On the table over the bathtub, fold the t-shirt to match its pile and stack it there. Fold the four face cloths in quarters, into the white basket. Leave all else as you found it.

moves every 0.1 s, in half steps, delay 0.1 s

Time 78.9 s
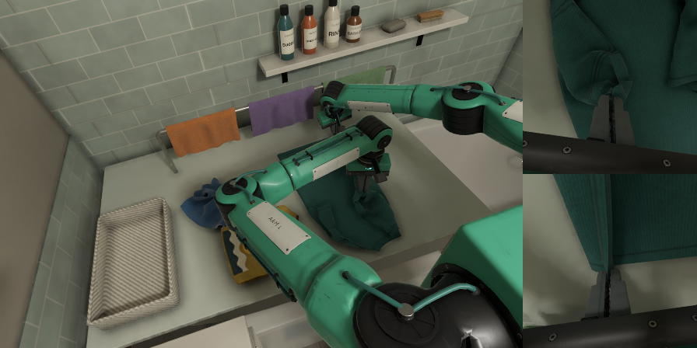C548 R546697470511595530405519476004e606619391 L554687392501600500401501514004e474632343

R496512494502502496500 L482548492502512501500
R498508495 L485538493500510500500
R502504492 L491526496500508500500
R503498493 L497514497
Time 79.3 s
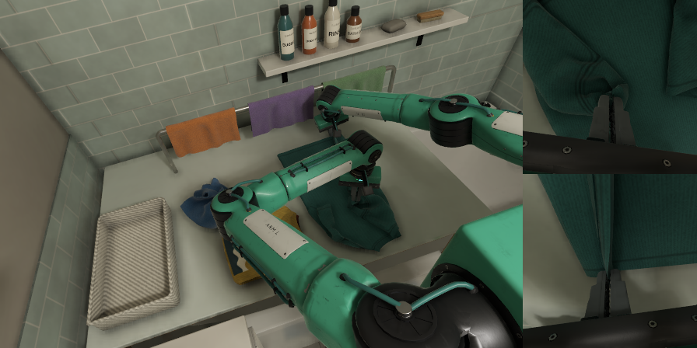C548 R544700470513594531405520476004e599622387 L550696391501600500402500522004e472635340

hold
hold
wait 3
R507496494 L503498499
L504498500
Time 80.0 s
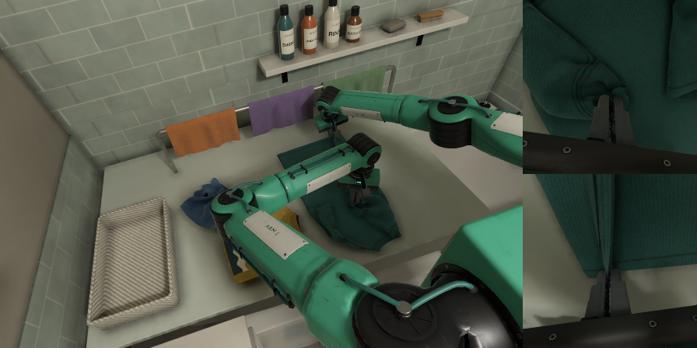C548 R544700470512594531405520476004e599622387 L550697391500600501403500522004e472635340

hold
hold
hold
L504496495500500500509
L506496492
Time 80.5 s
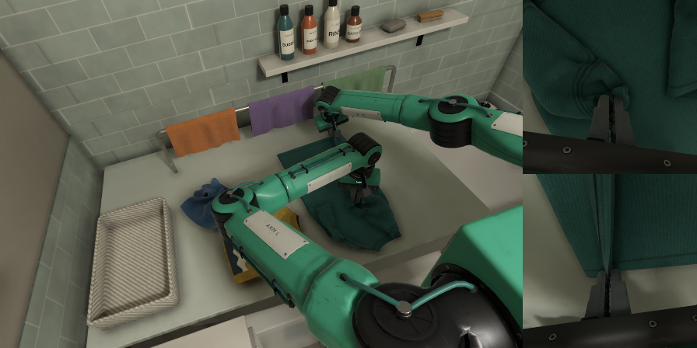C548 R544700470512594531405520476004e599622387 L550696391500600501402500522005e472635340

L508496488500500500509
L507496485
L508494484
L509494484
